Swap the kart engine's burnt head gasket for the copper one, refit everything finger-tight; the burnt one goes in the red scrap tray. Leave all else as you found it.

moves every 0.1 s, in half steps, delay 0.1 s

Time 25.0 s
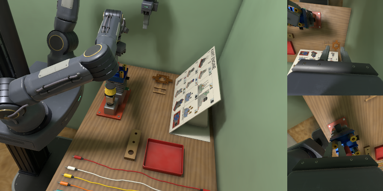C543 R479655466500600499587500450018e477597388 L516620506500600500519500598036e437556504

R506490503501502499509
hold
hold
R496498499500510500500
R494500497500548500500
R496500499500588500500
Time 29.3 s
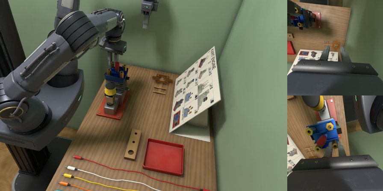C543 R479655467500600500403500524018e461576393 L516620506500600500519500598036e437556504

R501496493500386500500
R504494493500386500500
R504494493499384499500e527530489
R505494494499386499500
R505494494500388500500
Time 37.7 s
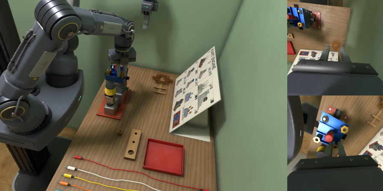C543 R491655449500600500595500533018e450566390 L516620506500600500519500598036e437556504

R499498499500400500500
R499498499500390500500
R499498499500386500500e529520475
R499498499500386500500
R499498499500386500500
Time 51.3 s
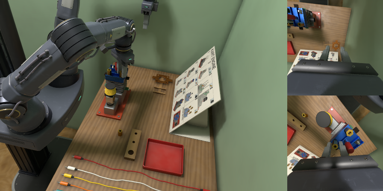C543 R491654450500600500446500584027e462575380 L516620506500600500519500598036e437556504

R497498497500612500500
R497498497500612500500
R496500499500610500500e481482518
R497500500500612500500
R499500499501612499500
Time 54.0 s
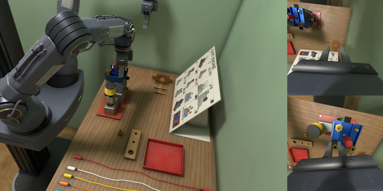C543 R490655449500600500483500599018e458572382 L516620506500600500519500598036e437556504

R500496500500388500500
R500496500500388500500
R500496500500390500500
R499496501500388500500e526530486
R499494501500386500500
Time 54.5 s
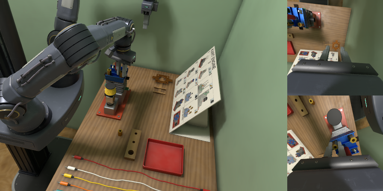C543 R491655449500600500408500539018e464578378 L516620506500600500519500598036e437556504

R499494501500386500500
R499494501500388500500
R499494501500386500500e522532491
R499494501500386500500
R497494500500388500500
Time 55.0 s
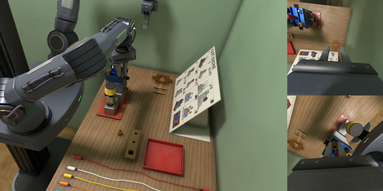C543 R491655449500600500418500442018e470585375 L516620506500600500519500598036e437556504

R497492500500386500500e520530494
R497492500500386500500e521532495
R497492500500388500500e518530498
R497492500500388500500e516528498
R497492500500388500500e514526500
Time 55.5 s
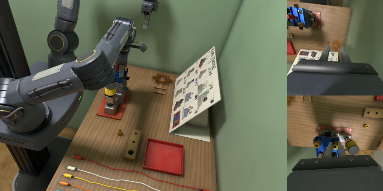C543 R491655449500600500506500400018e475593373 L516620506500600500519500598036e437556504

R497492500500388500500e513526498
R497492500500386500500e513526498
R497490500500412500500e508520500
R497492497500454500500
hold
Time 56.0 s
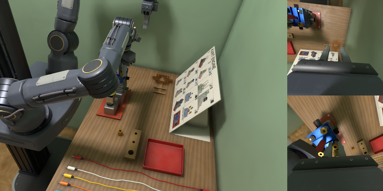C543 R491654449500600500581500442018e478600372 L516620506500600500519500598036e437556504

hold
R497492497500500500500
R499492499500500500515
R499492499500500500509
hold
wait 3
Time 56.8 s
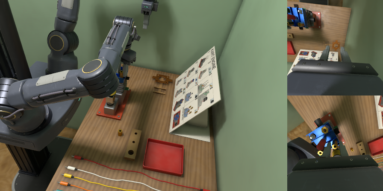C543 R491653450500600500582500443027e478600372 L516620506500600500519500598036e437556504

R496500499500524500500
R496500499500570500500
R497500497500604500500e489476500
R497500497500614500500
R497500497500616500500e487474502
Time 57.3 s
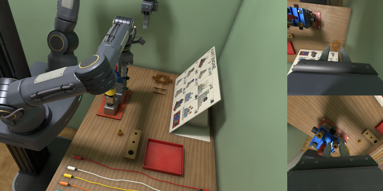C543 R491654449500600500542500409027e476597372 L516620506500600500519500598036e437556504

R499498499500616500500
R499500499500616500500
R497500500500616500500e483474506
R496498499500618500500
R497498497500616500500
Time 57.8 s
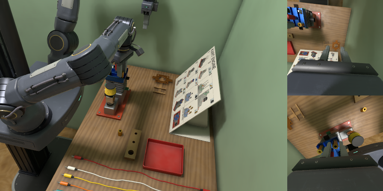C543 R491654450500600500443500418027e472589374 L516620506500600500519500598036e437556504

R499498499500618500500e482472508
R497500497500616500500
R497500497500616500500
R499498499500618500500e481474512
R497498500500618500500
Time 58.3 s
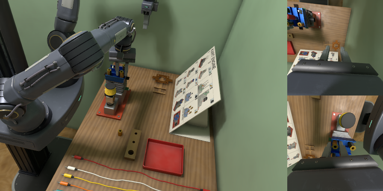C543 R491654449500600500400500508027e467582376 L516620506500600500519500598036e437556504

R499500499500616500500
R497500497500618500500e478478515
R497498497500618500500
R497498497500618500500
R497498500500616500500e478478518
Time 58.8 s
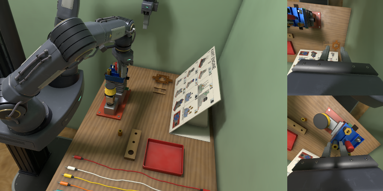C543 R491654449500600500457500590027e461575380 L516620506500600500519500598036e437556504

R497500500500592500500
R499500499500548500500
hold
hold
R497498497501500499474
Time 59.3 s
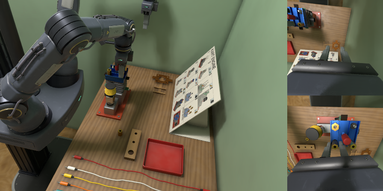C543 R491655449500600500508500600027e458572383 L516620506500600500519500598036e437556504

hold
hold
hold
hold
hold
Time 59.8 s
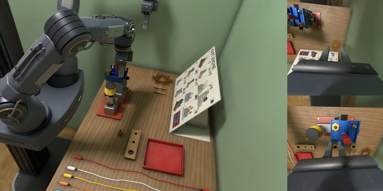C543 R491655449500600500508500600018e457571382 L516620506500600500519500598036e437556504

R497498500500492500500
R497498500499452499500
R497498500500410500500
R499498499500390500500e528526482
R499496499500382500500
R499496499500382500500
